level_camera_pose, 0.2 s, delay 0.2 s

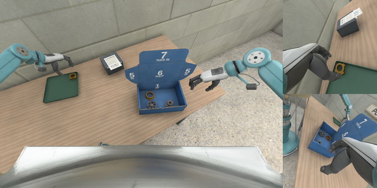R 294 471 305, -2 100 0, -98 -2 17, 60, tips 15 10 124, 21 84 126, 4 85 125. L -451 510 465, 1 100 2, -40 3 -92, 65, tips 15 -7 124, 21 -87 125, 4 -87 125. Base. Head 0 60. Camera 594, 0 87 50, 100 0 0
R574618326498600500402498517060t500500500i500500500m500500500 L387627366501600502460503408065t500500500i500500500m500500500 B500500500 E500500

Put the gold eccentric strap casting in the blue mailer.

Ri500500499 L387635366501600502460503408065 E499500
